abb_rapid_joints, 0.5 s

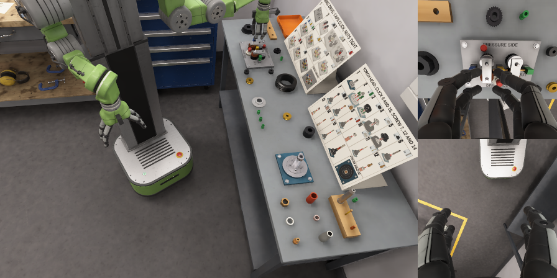R joints -8 -67 95 84 122 146 39, 330 -161 966, 0 0 -100, 0 100 0, 126, tips 18 -74 147, 18 74 147, -18 74 147, -18 -74 147. L joints 90 6 64 29 43 -123 105, 79 694 905, 1 0 -100, 89 -46 1, 20, tips 19 18 147, 18 -18 146, -18 -18 147, -18 18 147. Torso joints 749. Base. Camera 953 -222 1761, -45 32 -83, 55 83 2
T_ROB_R: MoveAbsJ [-7.9,-67.0,95.1,83.5,121.8,146.0,39.4], vmax, fine, tool0;
T_ROB_R: g_MoveTo 126.1;
T_ROB_R: Set_thumb [18.4,-73.8,146.7];
T_ROB_R: Set_index [18.4,73.7,146.7];
T_ROB_R: Set_middle [-18.4,73.7,146.7];
T_ROB_R: Set_ring [-18.4,-73.7,146.7];
T_ROB_L: MoveAbsJ [90.2,6.3,64.2,28.5,42.8,-122.7,105.1], vmax, fine, tool0;
T_ROB_L: g_MoveTo 20.0;
T_ROB_L: Set_thumb [18.9,18.2,146.6];
T_ROB_L: Set_index [18.4,-17.8,146.3];
T_ROB_L: Set_middle [-18.4,-18.2,146.6];
T_ROB_L: Set_ring [-18.4,17.9,146.6];
Set_torso [749.1];
Set_base [0.0,0.0,0.0];

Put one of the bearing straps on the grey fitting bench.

T_ROB_R: Set_index [18.4,73.6,146.7];
T_ROB_R: Set_middle [-18.4,73.6,146.7];
T_ROB_L: MoveAbsJ [90.3,6.1,62.8,28.9,41.4,-120.6,104.3], vmax, fine, tool0;
T_ROB_L: Set_thumb [18.9,18.3,146.6];
T_ROB_L: Set_index [18.4,-18.4,146.6];
T_ROB_L: Set_middle [-18.4,-17.6,146.5];
T_ROB_L: Set_ring [-18.4,18.5,146.3];
Set_base [0.0,-0.1,0.0];
